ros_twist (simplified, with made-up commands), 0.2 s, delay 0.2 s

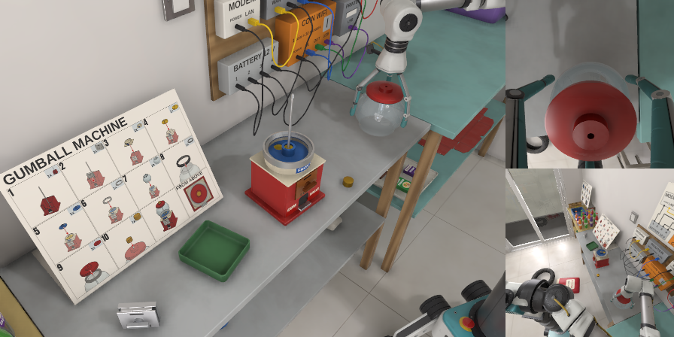R 182 -563 57, 0 0 -100, -98 21 0, 159, tips 0 -85 199, 74 44 200, -75 44 199. Base. Camera 910 318 802, -25 -69 -68, -94 34 0

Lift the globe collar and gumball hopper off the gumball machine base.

twist: {linear: {x: 0.001, y: -0.001, z: 0.058}, angular: {x: 0.00, y: 0.00, z: 0.00}}
gripper: {position: 0.163}
thumb: {thumb_x: 0.000, thumb_y: -0.007, thumb_z: 0.000}
index: {index_x: 0.010, index_y: 0.006, index_z: -0.005}
middle: {middle_x: -0.010, middle_y: 0.006, middle_z: 0.000}
cmd_vel: {linear: {x: 0.000, y: 0.000}, angular: {z: 0.00}}
